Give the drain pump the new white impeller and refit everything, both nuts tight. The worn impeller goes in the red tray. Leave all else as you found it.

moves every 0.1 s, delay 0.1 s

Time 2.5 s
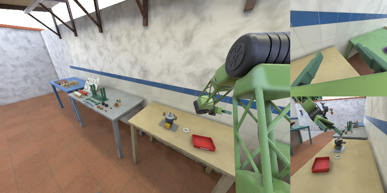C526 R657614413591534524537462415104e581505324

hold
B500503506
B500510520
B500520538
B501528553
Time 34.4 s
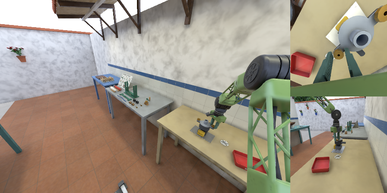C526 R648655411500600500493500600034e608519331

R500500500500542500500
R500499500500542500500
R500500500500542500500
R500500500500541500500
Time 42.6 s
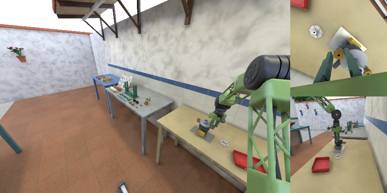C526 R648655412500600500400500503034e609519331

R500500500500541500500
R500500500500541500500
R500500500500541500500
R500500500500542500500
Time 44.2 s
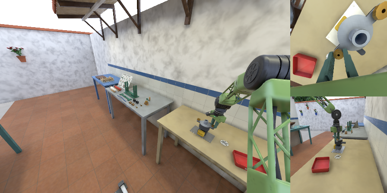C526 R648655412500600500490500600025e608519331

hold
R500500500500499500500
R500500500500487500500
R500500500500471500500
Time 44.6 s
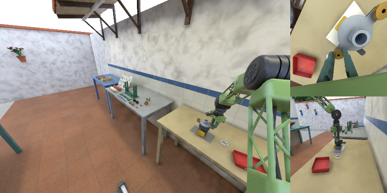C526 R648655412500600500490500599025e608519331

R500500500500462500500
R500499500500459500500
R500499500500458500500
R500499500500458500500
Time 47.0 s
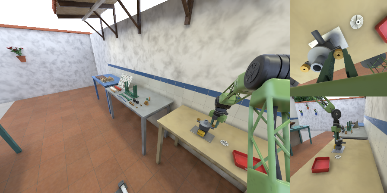C526 R648654412500600500551500414025e608519331

R500500500500488500500
hold
hold
R500496500
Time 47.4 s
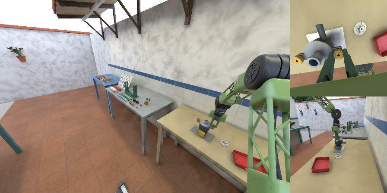C526 R648654412500600500569500427025e608519331

R500492500500502500507
R503485498500512500500
R508482496500523500500
R517485491500532500500
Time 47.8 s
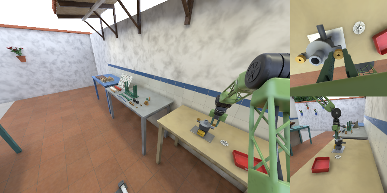C526 R649651411500600500563500422025e608517329

R524494487500537500500
R528502485500540500500
R528507485500540500500
R528511485500540500500
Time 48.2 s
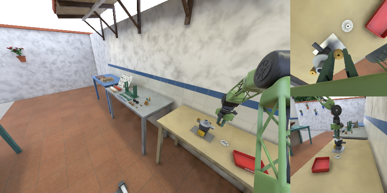C526 R658648406500600500516500401025e612516325

R527514486500540500500
R525514486500540500500
R525516487499540500500
R525517487499540500500
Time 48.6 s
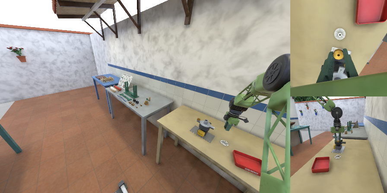C526 R669653400500600500458500409025e620518324

R525519487500540500500
R524519487500540499500
R523520488500540499500
R522522488500540500500
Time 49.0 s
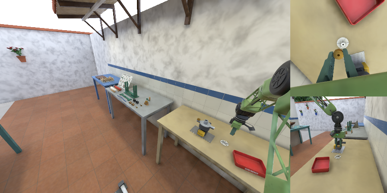C526 R680661395500600500414500448025e628523324

R522523488500540500500
R520524489500540500500
R519526490500540500500
R517528491500540500500
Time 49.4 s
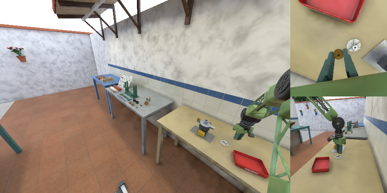C526 R689670390500600500400500505025e636528324

R515528493500538499500
R509525495500532499500
R504521498500524500500
R502515499500513500500
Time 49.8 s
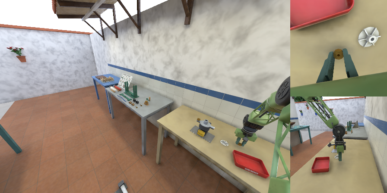C526 R695682386500600500417500556025e643535326

R501512500
R500506500
hold
hold
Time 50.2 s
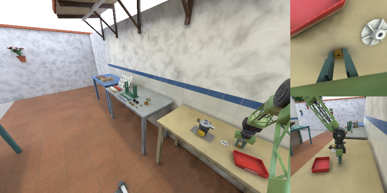C526 R695687386500600500424500565025e645538328

R500501500500500500513
hold
hold
hold
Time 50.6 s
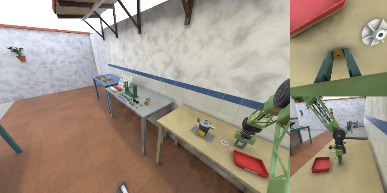C526 R695688386500600500424500565038e645539328

R500495500
R500487500
R496475503501507500506
R489466508500519500500
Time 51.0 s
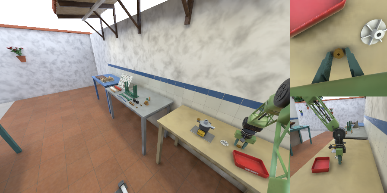C526 R695685386500600500424500565038e644537327

R480461514500529500500
R472462521500534500500
R466464524500535500500
R462467527500535501500
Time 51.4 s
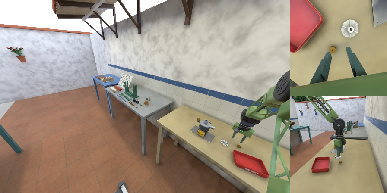C526 R688670392500600500453500588044e635528325

R461470528500535501500
R460472529500535500500
R459475530500534500500
R458476530500534500500
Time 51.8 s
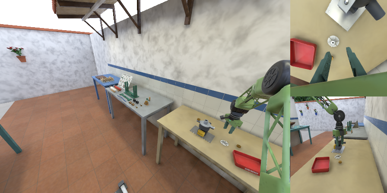C526 R671657404500600500503500600044e622522327

R458478531500534500500
R457480532500535500500
R457483532500535501500
R456485532500534501500
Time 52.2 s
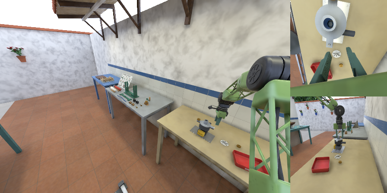C526 R653647417501600500551500586044e610520332

R455490532500533500500
R456498532500533500500
R465507526500529500500
R478514516501522500500
